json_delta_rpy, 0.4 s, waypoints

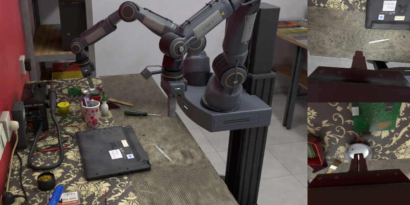R 540 -400 46, -26 0 -97, 0 -100 0, 3. L 340 383 233, 0 1 -100, 0 -100 -1, 0. Base. Camera 653 1405 747, -22 -89 -41, -97 24 1

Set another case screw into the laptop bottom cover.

{"right": {"position": {"x": -31.5, "y": 121.2, "z": 73.8}, "grip": 0.00}, "left": {"position": {"x": -0.2, "y": 0.7, "z": -0.2}}, "base": {"forward": 0.0, "left": -0.1, "turn_left": 0.0}}
